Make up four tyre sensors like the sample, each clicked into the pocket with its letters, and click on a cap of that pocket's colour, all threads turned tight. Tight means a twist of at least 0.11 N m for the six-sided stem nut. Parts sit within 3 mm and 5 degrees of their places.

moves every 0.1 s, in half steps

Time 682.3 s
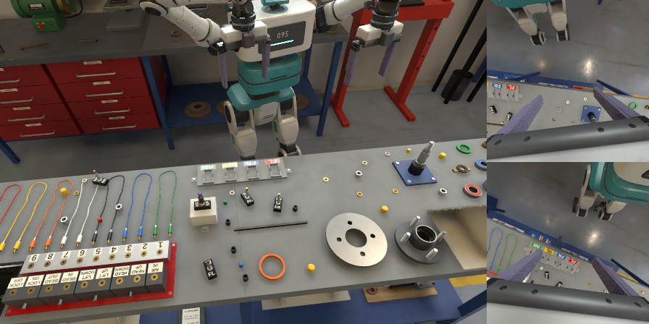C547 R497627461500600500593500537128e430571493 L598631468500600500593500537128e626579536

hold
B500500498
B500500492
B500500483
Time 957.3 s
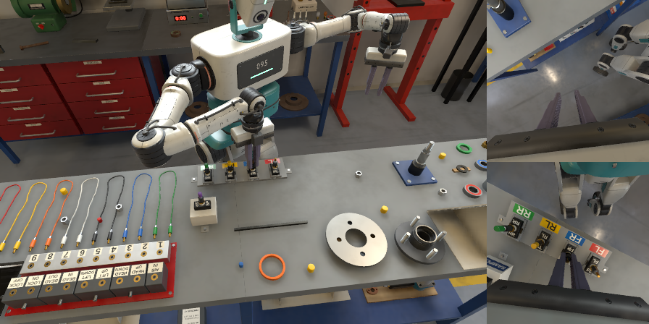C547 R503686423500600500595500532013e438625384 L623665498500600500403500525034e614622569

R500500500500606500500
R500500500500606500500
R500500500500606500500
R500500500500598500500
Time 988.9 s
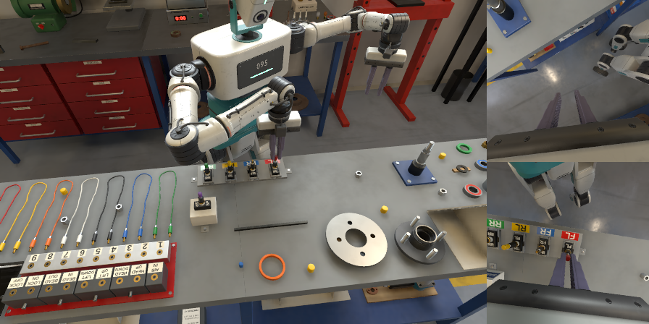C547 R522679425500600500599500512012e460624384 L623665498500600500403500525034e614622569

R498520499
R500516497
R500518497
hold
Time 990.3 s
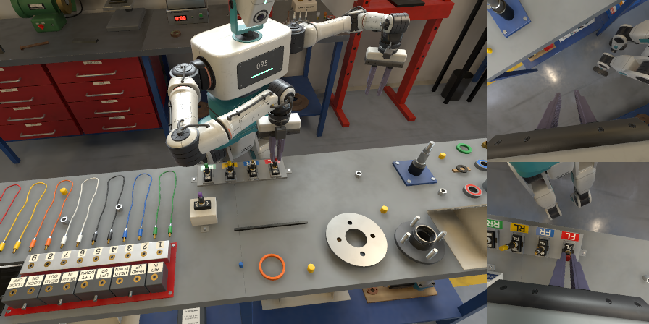C547 R522681425500600501599500512012e460625384 L623665498500600500403500525034e614622569

hold
hold
hold
R498490493500496500500
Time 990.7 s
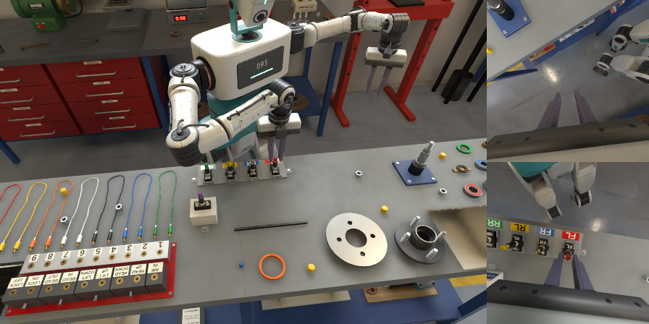C547 R522680424500600500599500512023e460624384 L623665498500600500403500525034e614622569

R492474478500492500500
R485474452500486500503
R475488423500480500500
R467502404500478500500
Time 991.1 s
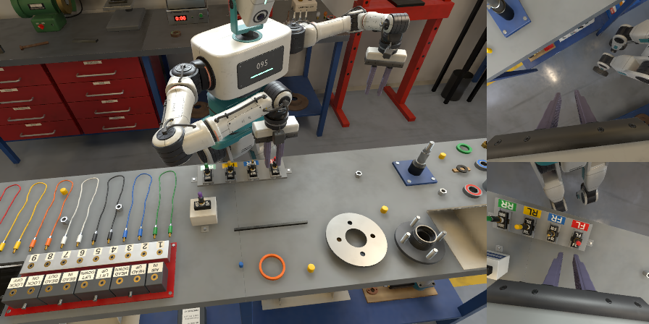C547 R518676411500600500597500524026e452623383 L623665498500600500403500525034e614622569

R465508397500478500500
R466510396498478499500
R466510398498478499500
R466510398499478502500e458496505
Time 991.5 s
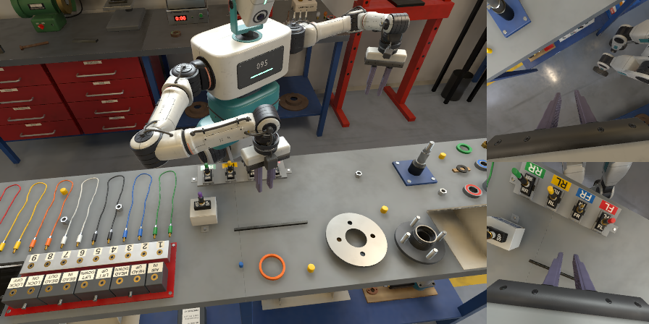C547 R510678389500600501592499540026e437626384 L623665498500600500403500525034e614622569

R466510398499476502500
R468510397497476500500
R465510397497478500500
R465510397498478499503
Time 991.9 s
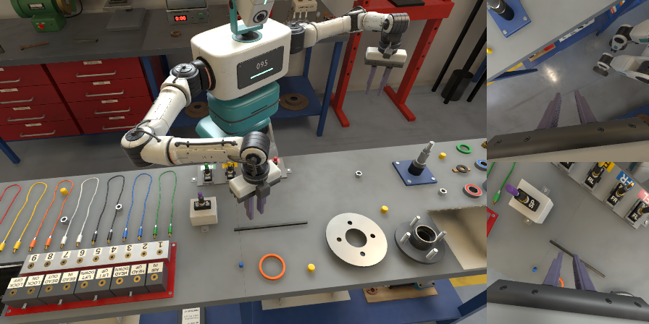C547 R503680369500600501585500553026e431626385 L623665498500600500403500525034e614622569

R468510397498478499500
R468512397497478500500
R468514400497476500500
R472526413497478500500
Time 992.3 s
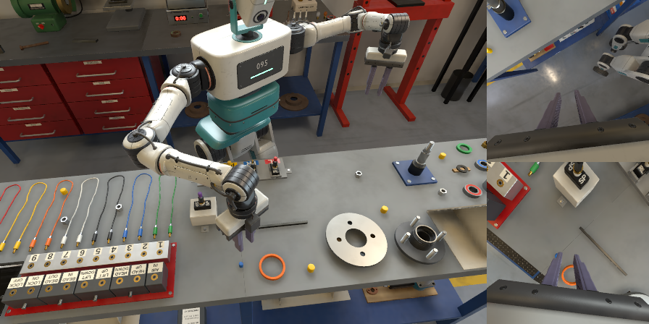C547 R495683344500600501573499568029e432626385 L623665498500600500403500525034e614622569

R481542438497484500500
R490542464497490500500
R498526486
R501510498
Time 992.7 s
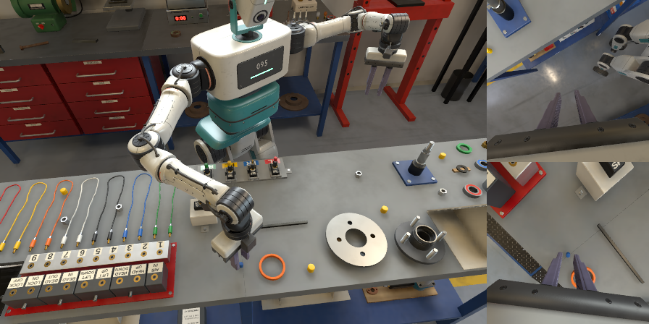C547 R493690337500600500568499573029e434629385 L623665498500600500403500525034e614622569

R502502501
hold
hold
R501516498e500498500
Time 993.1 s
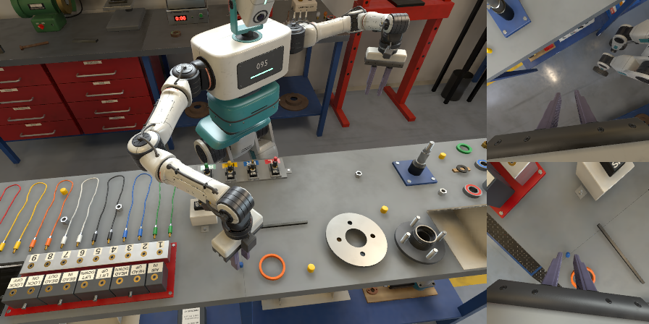C547 R493691338500600500568500573029e434629385 L623665498500600500403500525034e614622569

R501530498
R500528500
R500518500
R500508500
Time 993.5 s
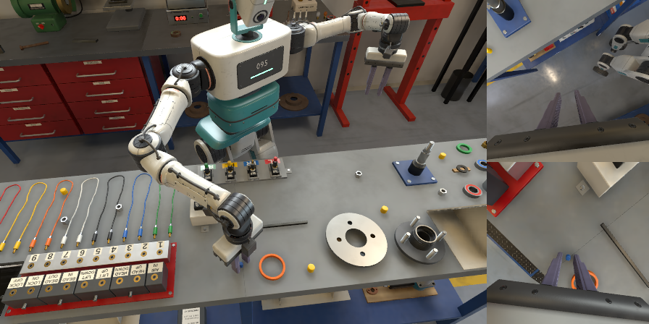C547 R493696337500600500568500573029e434630385 L623665498500600500403500525034e614622569

hold
hold
R500500500500500500472
hold
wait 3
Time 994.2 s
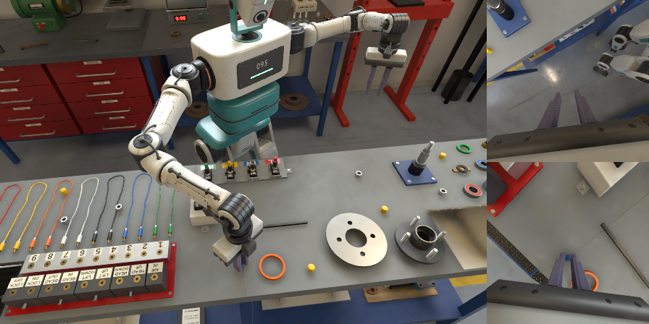C547 R493696337500600500568500573012e434630385 L623665498500600500403500525034e614622569

hold
hold
hold
R502476504
R503452513
